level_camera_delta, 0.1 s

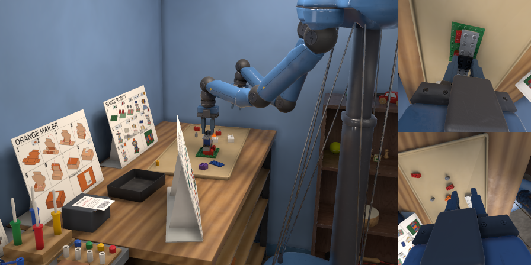R 201 539 2326, -11 99 12, 97 13 -19, 30. L 43 588 2020, 0 100 0, -98 0 20, 31. Base. Camera 706, 0 28 96, 100 0 0

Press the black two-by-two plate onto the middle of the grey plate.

R499500501 L501501500500499500512
